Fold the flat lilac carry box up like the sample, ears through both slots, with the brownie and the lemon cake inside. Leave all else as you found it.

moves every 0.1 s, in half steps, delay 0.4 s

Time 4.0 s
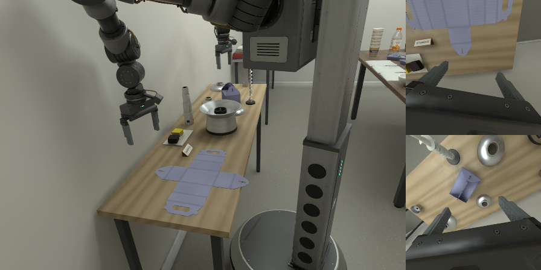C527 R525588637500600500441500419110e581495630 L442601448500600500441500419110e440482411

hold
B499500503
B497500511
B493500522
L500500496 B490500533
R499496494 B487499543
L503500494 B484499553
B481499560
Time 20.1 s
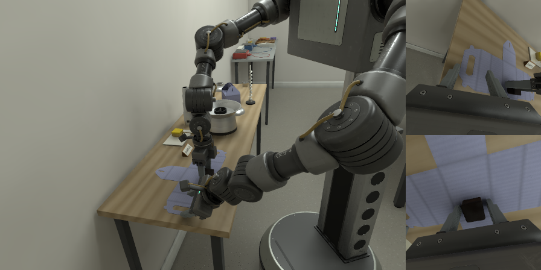C527 R492645445500600500531500595058e504535491 L477640403441566547529463588060e561555344

R500474500 L500500500
R500458500
R499452506500504500500
R489458530500516500500
R478474559502530499500
R466480585500542500500
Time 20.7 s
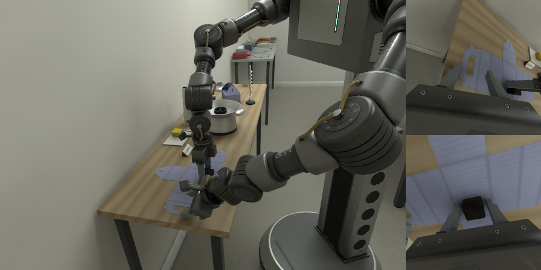C527 R492641445500600500531500595058e502532492 L477640403441566547529463588060e561555344

R462480600499550498503
R463478604499554498500e476482602
R462480602500554500500
R462484602500554500500
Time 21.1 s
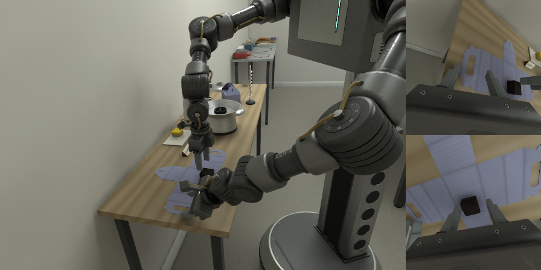C527 R489634453500600500545500590058e497527504 L477640403441566547529463588060e561555344

R463490604502554499500
R461496605502552499500
R461500605500552500500
R461500605500554500500e510496581
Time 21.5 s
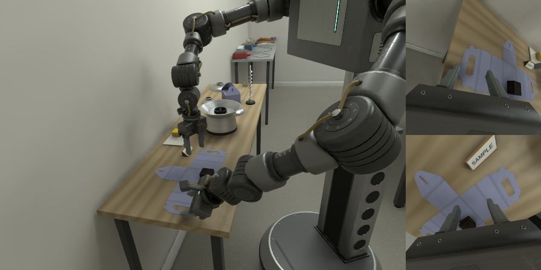C527 R481629475499600500575501566061e494524526 L477640403441566547529463588060e561556344

R461500605500554500500e513494574
R460498604500554500500e514496568
R461500605500552500500
R460498604500552500500
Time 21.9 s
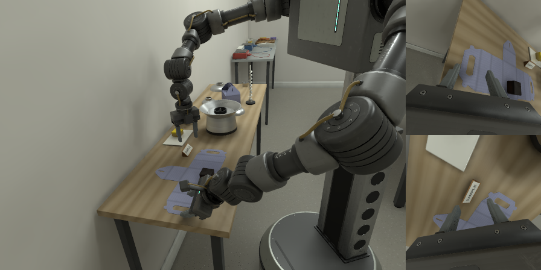C527 R473629496500600500594500533061e495524544 L477640403441566547529463588060e561556344

R462496602500552500500
R469496588500544500500
R475496566500534500500
R485496535501518502500
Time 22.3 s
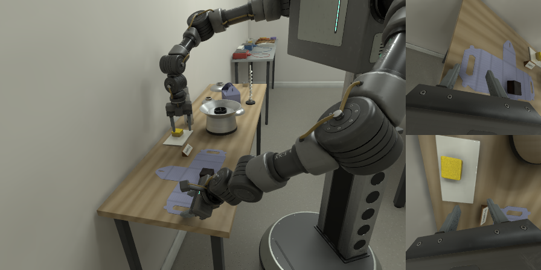C527 R465628518500600500600500495061e498524557 L477640403441566547529463588060e561556344

hold
R500498500
R500498500500500500500
hold
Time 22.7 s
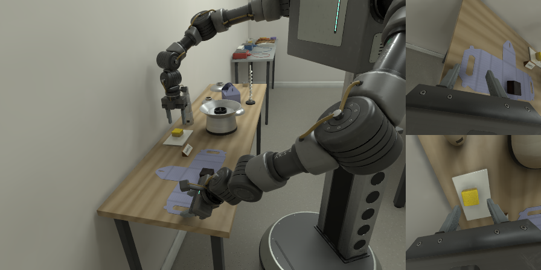C527 R458628535500600499594500466061e501524564 L477640403441566547529463588060e561556344

hold
R502524496
R503546493
R501554494502502499500
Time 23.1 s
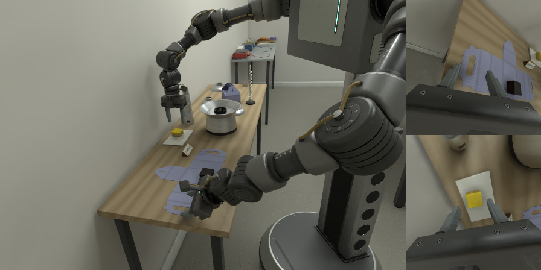C527 R458627535500600500594500465061e501524564 L477640403441566547529463588060e561556344

R500550497
R500548500e499528474
R501542502
R500524500
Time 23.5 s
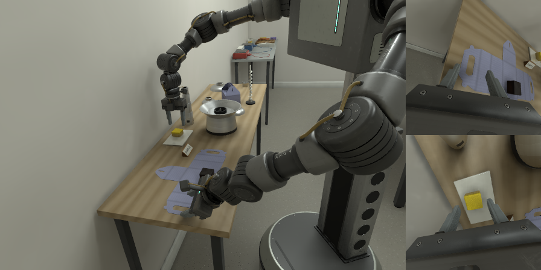C527 R458633534500600500594500465061e501529560 L477640403441566547529463588060e561556344

hold
hold
R500500500498500501497
R500500500498500501496
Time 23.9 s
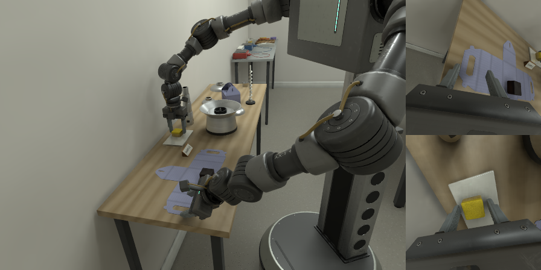C527 R458643534500600500594500465061e501534556 L477640403441566547529463588060e561556344

R501500502500500500500
R500498500500500500497
hold
R500500500500500500497
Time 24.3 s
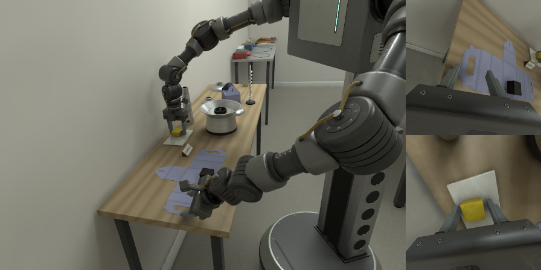C527 R458643534500600500593500464061e501535557 L477640403441566547529463588060e561556344

hold
R502500499500500500497
hold
R500498500500500500497
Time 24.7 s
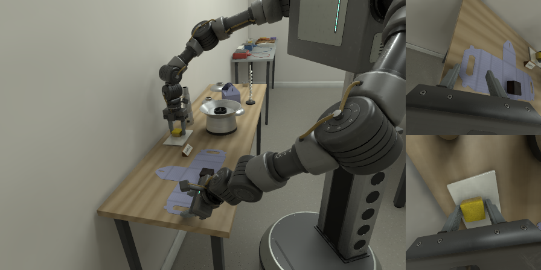C527 R458643534500600500593500465051e501534557 L477640403441566547529463588060e561556344

hold
R501500502500500500497
hold
hold
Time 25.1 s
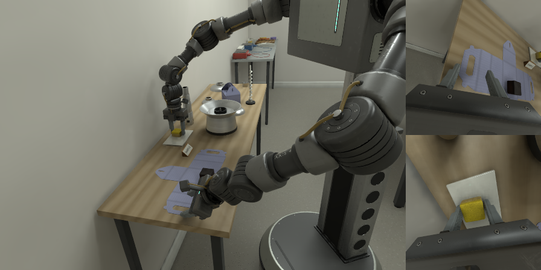C527 R458643534500600500594500465045e501534557 L477640403441566547529463588060e561556344

R500500500500500500497
hold
hold
hold
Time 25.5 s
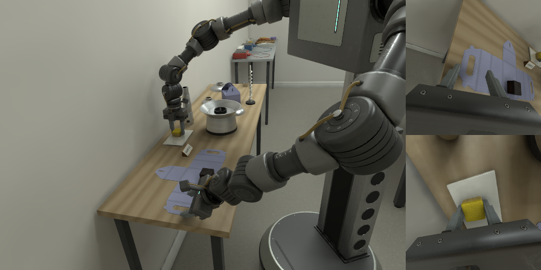C527 R458643534500600500594500465042e501534557 L477640403441566547529463588060e561556344

R500490500
R500476500500500500497
R500458500500500500496
R503450493500496500500
R507458468500482500500
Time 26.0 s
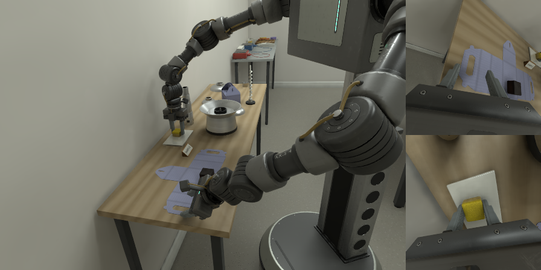C527 R458643534500600500594500465040e501534557 L477640403441566547529463588060e561556344

R514474436500466500500
R521482407502450499500
R523482393502442499500e478480440
R525482390500440500500e477480433
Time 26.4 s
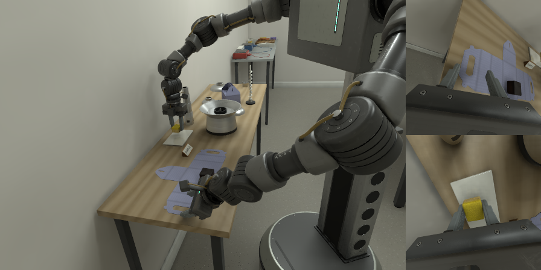C527 R459634534500600500594500467038e500528560 L477640403441566547529463588060e561556344

R528484390500440500500e480484426
R528492387500438500500
R527500388499440498500
R527506388499440498500
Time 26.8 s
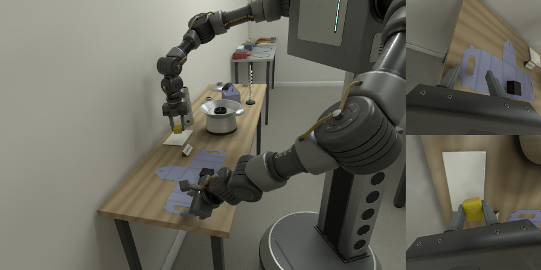C527 R463630514500600500600500502038e496525549 L477640403441566547529463588060e561556344

R526510387500440500500
R525512390498440501500
R525512390498440501500e509502394
R526512391500440500500
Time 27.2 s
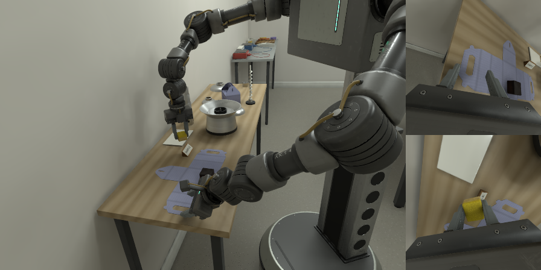C527 R468629491500600500589500545038e494524531 L477640403441566547529463588060e561555344

R525512392500440500500
R523512408500448500500
R517508430498462501500
R509502460498478501500
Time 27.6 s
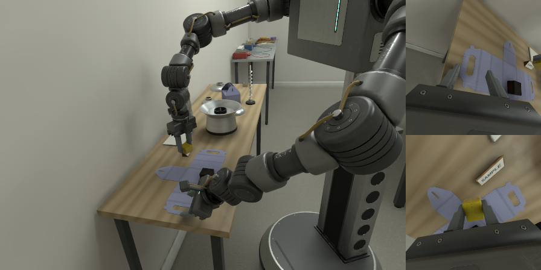C527 R474632468500600500562500579038e496525509 L477640403441566547529463588060e561555344

hold
hold
R501500502
hold
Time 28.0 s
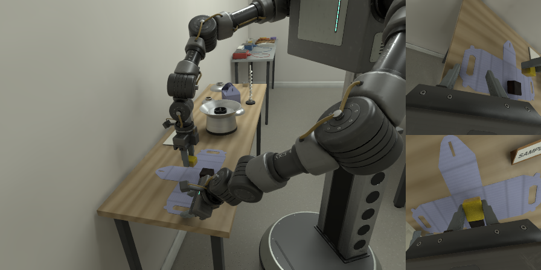C527 R478634450500600500532500595038e500527494 L477640403441566547529463588060e561555344

R500512500
R500534503
R500548503
R500546503e516546489
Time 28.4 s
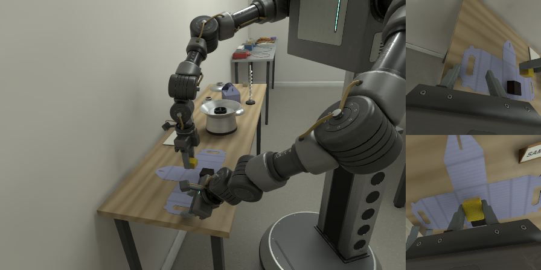C527 R478634450500600500531500595038e500527494 L477640403441566547529463588060e561555344

R500532503501500502520e514534492
R501516502
hold
R502500499
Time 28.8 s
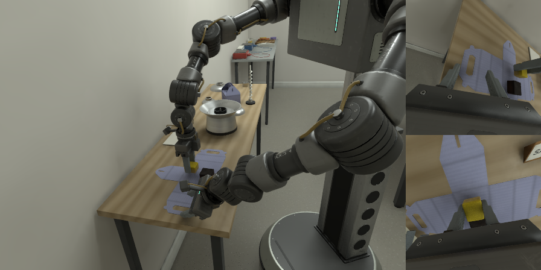C527 R478641450500600500531500595038e503534492 L477640403441566547529463588060e561556344

R502502499
R500508500
R500510500
R500510500
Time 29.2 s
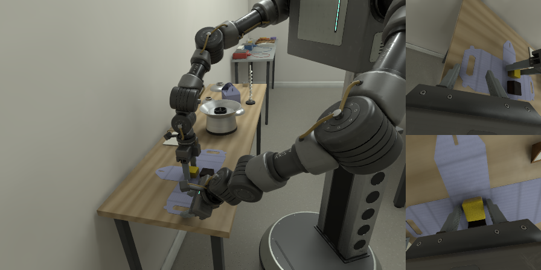C527 R478644450500600500531500595058e504536491 L477640403441566547529463588060e561555344

R500506500
hold
hold
R500494500
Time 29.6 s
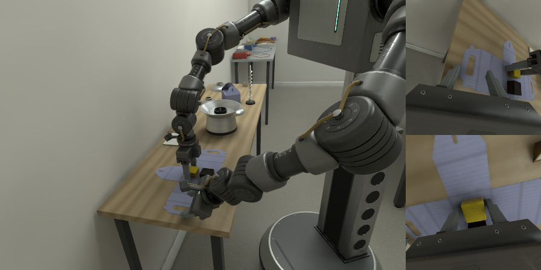C527 R478646450500600500531500595057e505538491 L477640403441566547529463588060e561555344

R500480500
R498460501
R502450506
R513456530
